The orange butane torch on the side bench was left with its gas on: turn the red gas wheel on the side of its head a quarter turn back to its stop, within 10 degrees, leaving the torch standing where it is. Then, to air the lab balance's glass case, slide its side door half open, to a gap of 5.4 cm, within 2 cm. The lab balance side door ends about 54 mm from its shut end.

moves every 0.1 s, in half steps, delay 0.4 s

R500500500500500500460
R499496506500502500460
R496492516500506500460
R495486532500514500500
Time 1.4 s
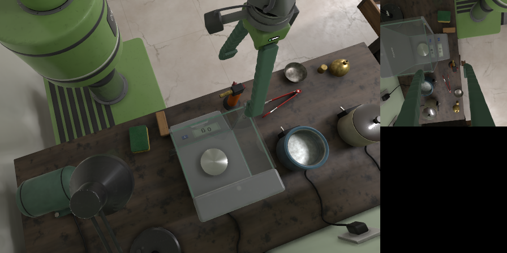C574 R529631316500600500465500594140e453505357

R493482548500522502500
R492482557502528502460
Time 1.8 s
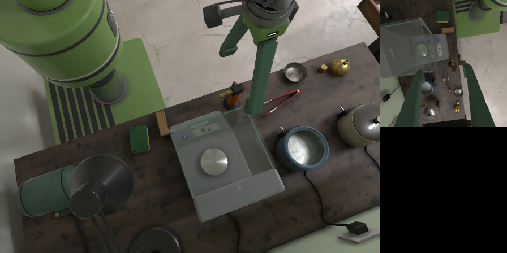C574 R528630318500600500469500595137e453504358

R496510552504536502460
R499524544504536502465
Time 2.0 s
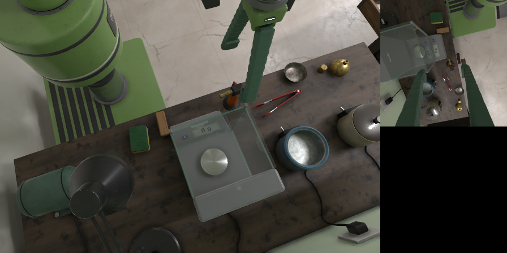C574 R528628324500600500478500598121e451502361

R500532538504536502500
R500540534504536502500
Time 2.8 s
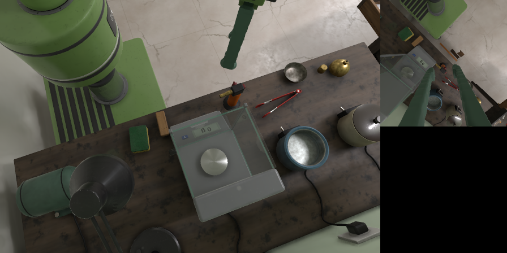C574 R527638344497600504532498595065e453501368

R504556521502534502500
R504556523502536502500
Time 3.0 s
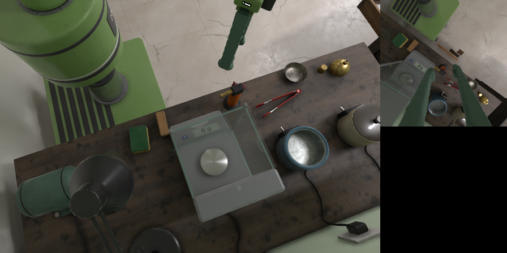C574 R527644346496600504545498589065e456504368

R504556523502536502500
R504554523500536502500
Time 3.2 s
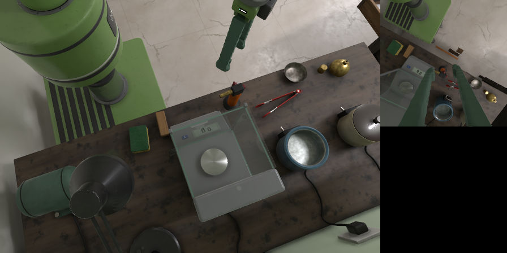C574 R528651349496600506557498582065e460506368

R503554525500536502500
R504550523500532500500
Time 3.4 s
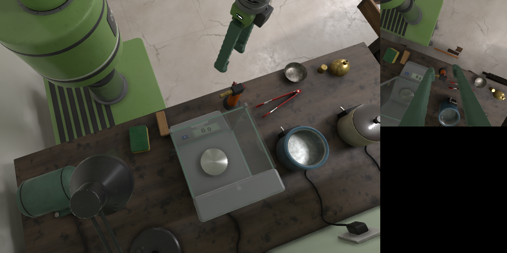C574 R528657351495600507568498574065e463509367

R502544518502528500500
R500532514502522500500
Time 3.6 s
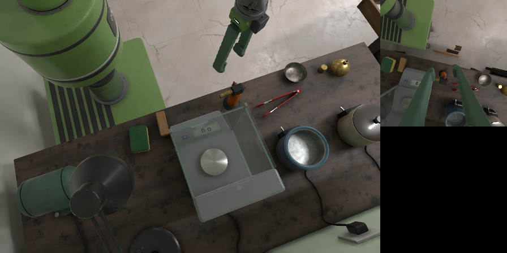C574 R529663353495600508577499564065e466512367

R501520508500514500500
R502510504500506500500
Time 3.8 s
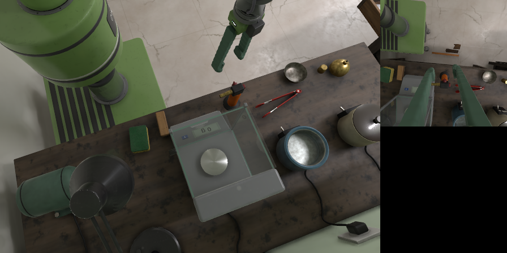C574 R529669356495600508585500552065e470515367

R502504502500502500500
R500502500
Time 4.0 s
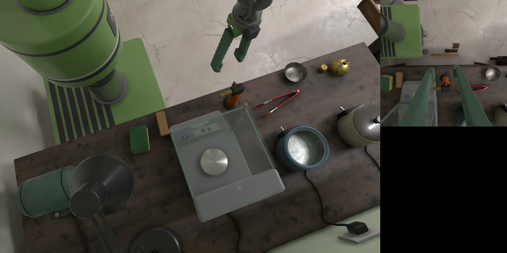C574 R529674358495599510590500544065e472518367

hold
R500500500
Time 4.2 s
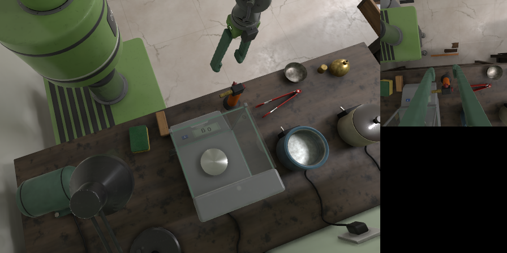C574 R529675359496599509592500540065e473519367

hold
R500500500500500500460
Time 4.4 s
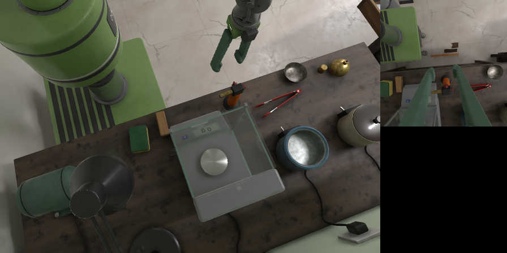C574 R530676359496599510592500539065e473519368

R500506496500500500460
R503514490500500500460
R508530483
R513546475500500500460
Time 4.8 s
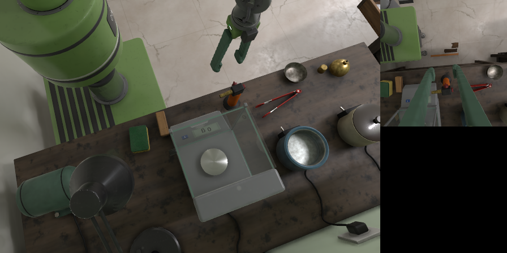C574 R530676359496599510592500539065e474519368

R513548469500500500460
R513538469500500498466
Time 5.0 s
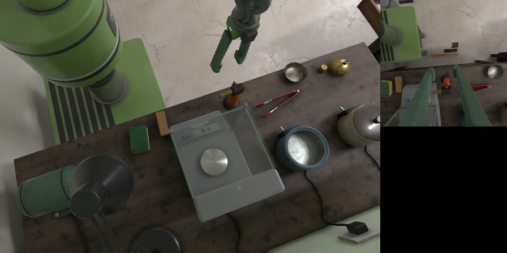C574 R530677358496599510592500539065e474520367

R511522471
R511510475
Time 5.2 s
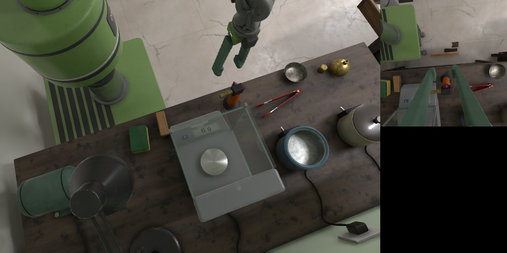C574 R531681356495599510592500539053e475522366

R508506481
R505502487
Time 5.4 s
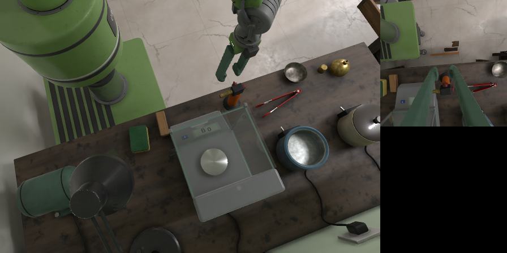C574 R532686353495599510592501539035e478527363

hold
R502500498
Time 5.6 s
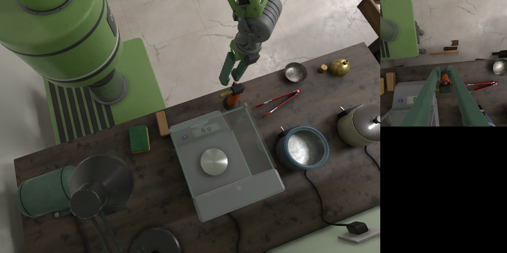C574 R533688350496599510592500539017e480530361

R502500500498500500486
R500500500
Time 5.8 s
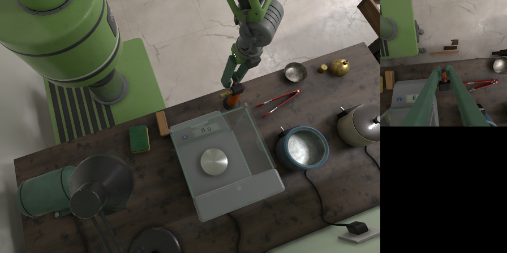C574 R534688348496599510592500539014e480531360

hold
hold
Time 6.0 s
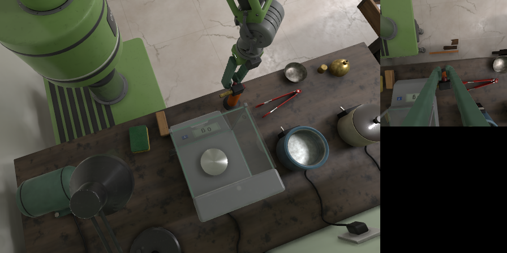C574 R534688347496599510592500539014e480531359

hold
hold
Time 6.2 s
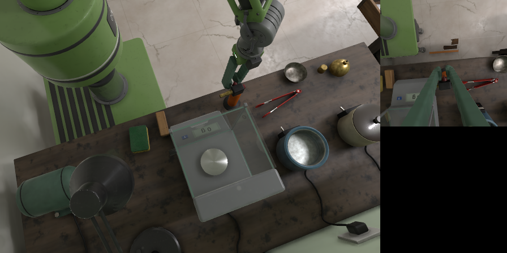C574 R535688347496599509592500539014e480531359

hold
R500500500
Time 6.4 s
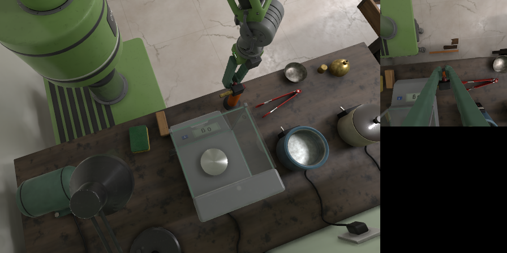C574 R535688347496600509592500539006e480531360

hold
hold
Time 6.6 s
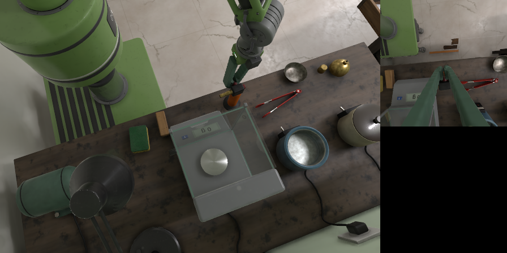C574 R535688347496600509592500539002e480531360

hold
hold
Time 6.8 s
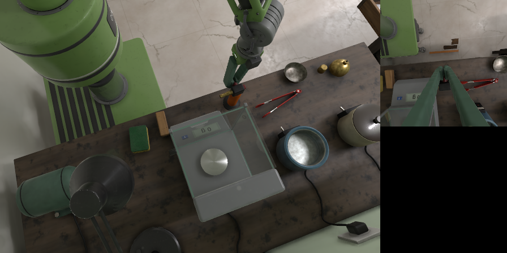C574 R535688347496599509592500539000e480531360

R500500500502500496500
R502502502505500490500
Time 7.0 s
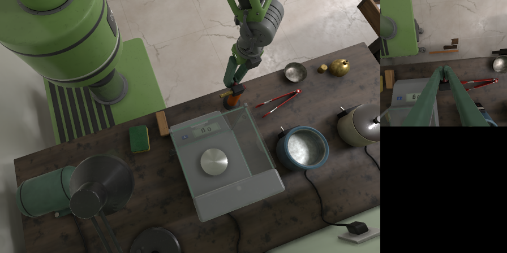C574 R535688347496600509592500539000e480531360

R504502502510500481500
R502502502513498475500
R502502498513500475500
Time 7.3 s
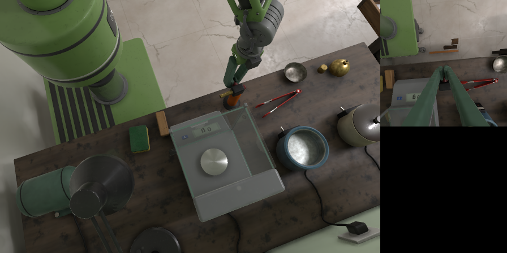C574 R535688347497599509592499539000e480531360

R502500498511500477500
R502502500510500479500
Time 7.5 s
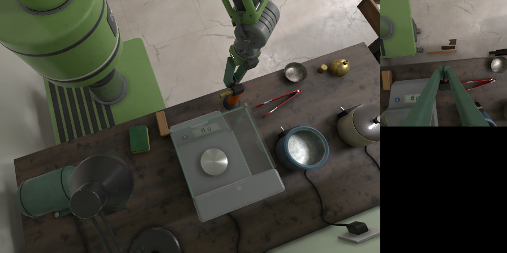C574 R535689348501599512592494539000e479530359

R502502500508500479500
R502502500508500481500
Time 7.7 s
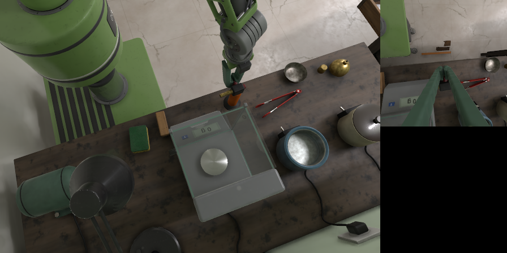C574 R535689348511598516590483539000e477528356

R502502500510500481500
R502502502510500479500
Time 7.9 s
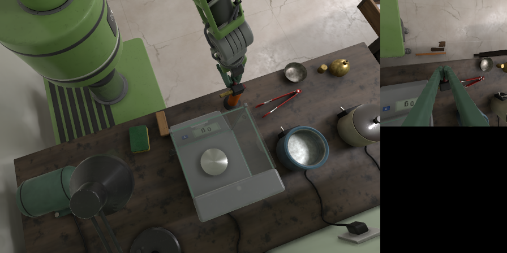C574 R535689348520596520589474538000e474527353

R502502502511500477500
R502502502513500475500
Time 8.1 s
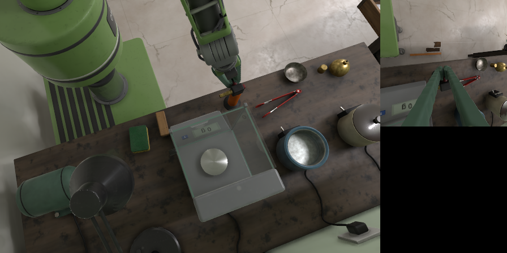C574 R536688348528593523586465537000e473526350

R504502502515500471500
R504502502515500469500
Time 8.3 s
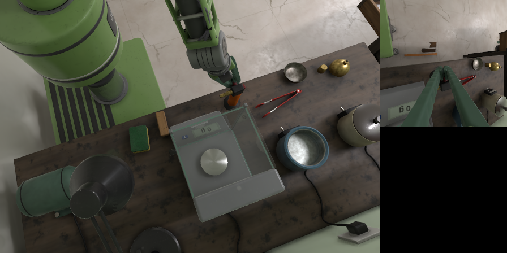C574 R536688348535590526583458536000e471527347

R504502502516500467500
R504502502516500467500
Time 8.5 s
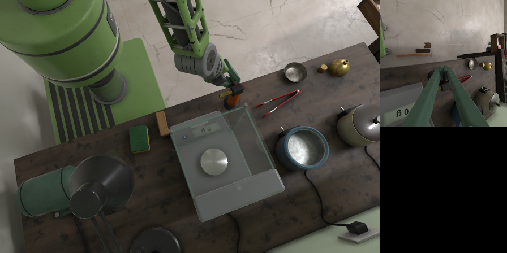C574 R536688348543585529579449534000e470528344

R504502502516500467500
R504502502516500467500
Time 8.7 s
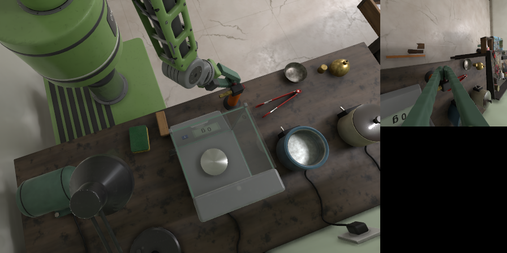C574 R536688348553578534572438531000e469530339

R504502502516500467500
R502500502516500467500
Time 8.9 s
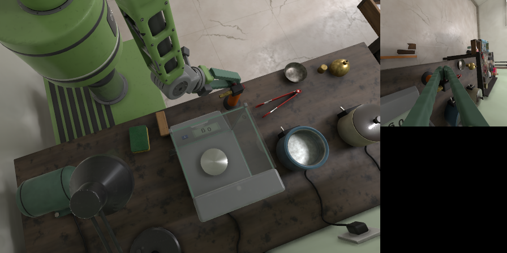C574 R537687348562568538563427527000e468535332

R500500504518500468500
R500500504518498468500
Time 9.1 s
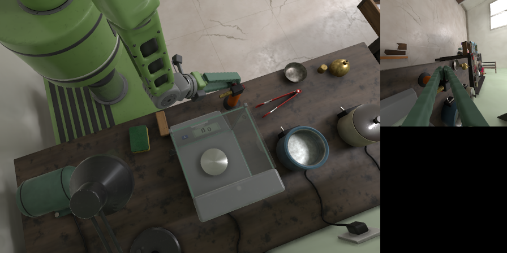C574 R537687348571558541553418523000e467542326

R502502504516500467500
R502502502515500469500
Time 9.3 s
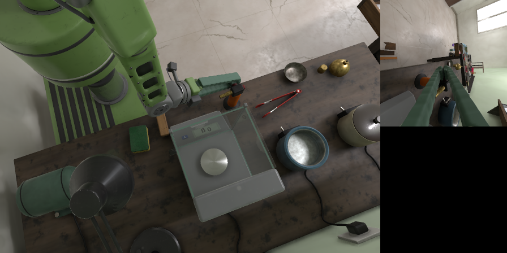C574 R537687348577545544542411519000e467551320

R500502504515500469500
R498502504513500473500
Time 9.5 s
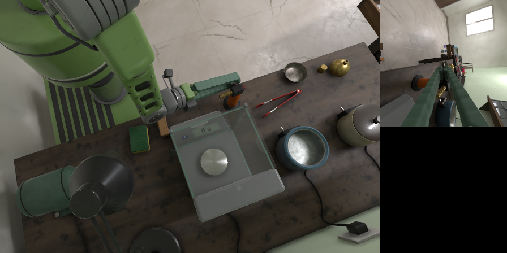C574 R538686348582532547529405513000e466561315

R498504504512500479500
R498504504509500487500
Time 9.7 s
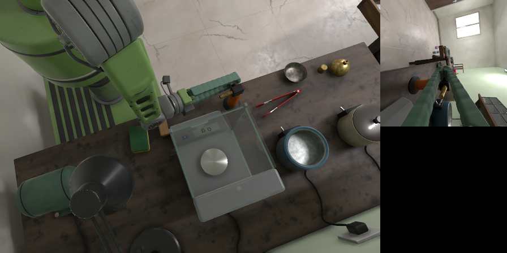C574 R538686348586519548517402508000e465571312

R498506504507500493512
hold
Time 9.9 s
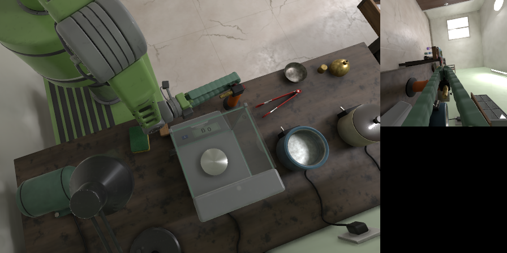C574 R538685348587506549504400503000e465582310

hold
hold
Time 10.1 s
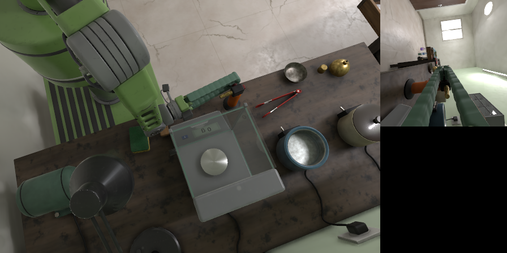C574 R538685348587497549497400500000e464589309

hold
hold
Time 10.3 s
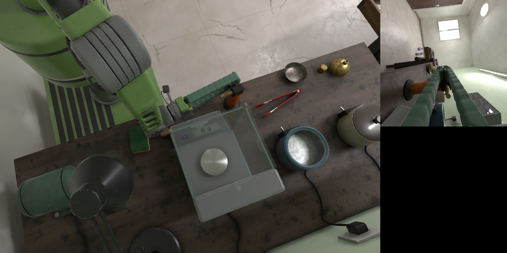C574 R538685348587494548494400499000e464593310

hold
hold
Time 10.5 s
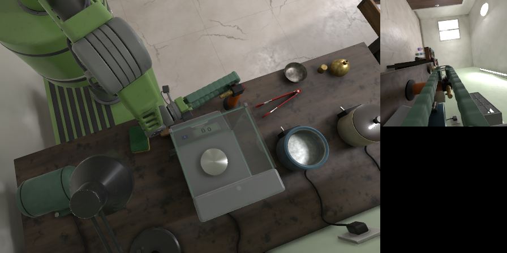C574 R538686348587495548495400498017e464593310

R495498506498500502500
R491496513498500504500
R480492520499502508500
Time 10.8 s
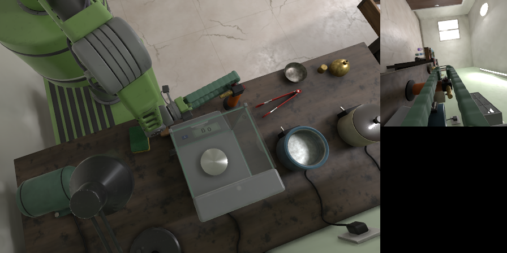C574 R538686349587495549495400498018e464594310

R466486520499504512522
R447478510502510514500
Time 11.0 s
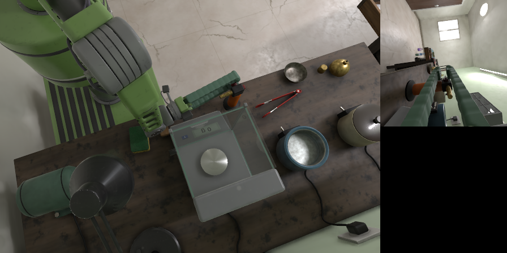C574 R538686349587495549495400498018e464594310

R430472497506514517500
R422468476510518515500
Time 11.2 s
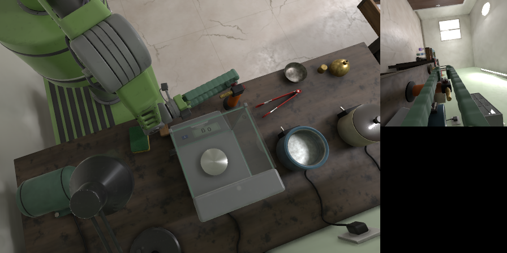C574 R536685350588497548497400499018e464592310

R418466455515522514500
R420470441515524512500
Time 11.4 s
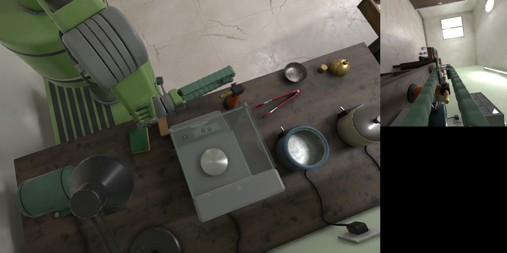C574 R532683352589502546503400499018e464587309

R423474431513524511500
R426480424513524511500
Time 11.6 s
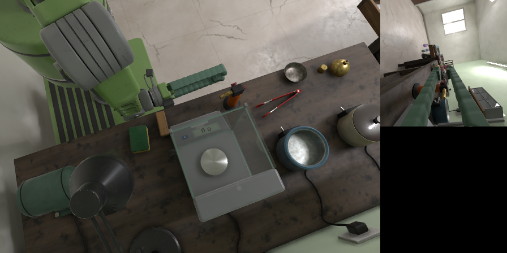C574 R523680351592507539509401496023e459581306

R426482420513524509500
R428482420511524509500
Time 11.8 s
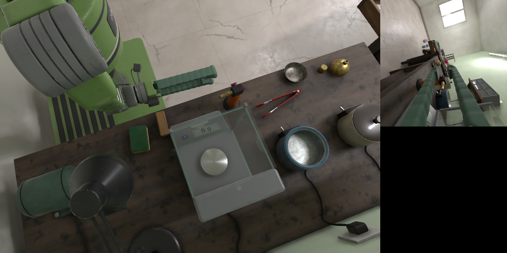C574 R514676346595510530514402489039e451576300

R430482418511524509500
R433484416511524507500
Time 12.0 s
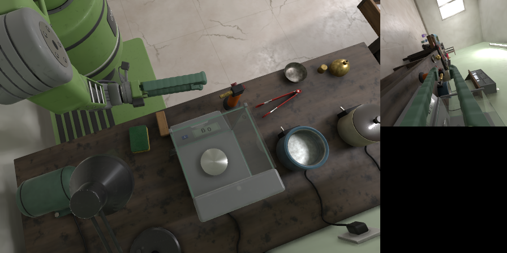C574 R506674338597513522517403483040e440572295

R435484417509524507500
R439484413509524509500
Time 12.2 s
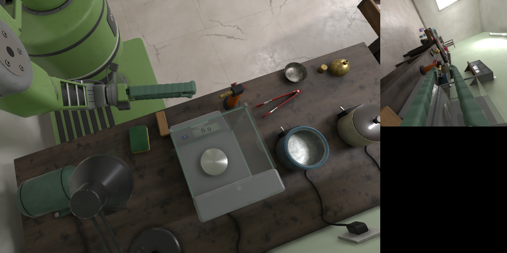C574 R497672329598516513519405477040e427568291

R441486411509522509500
R448486408507522509500
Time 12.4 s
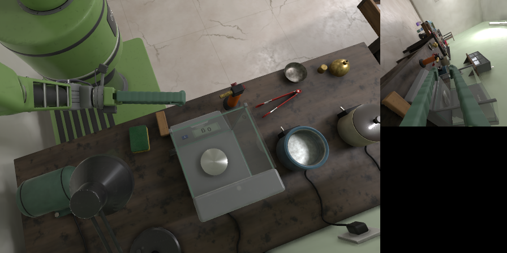C574 R489670320598519504520406471040e416563289

R456486405507524509500
R465488412507522507500
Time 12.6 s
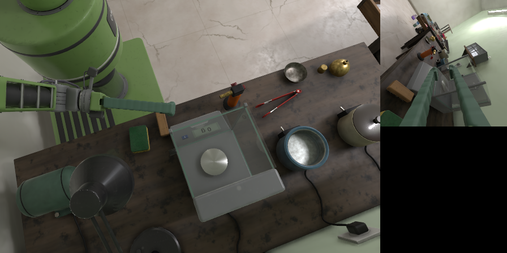C574 R482668311597522496519408466040e405558289

R474490425505518507500
R484492444504512504500
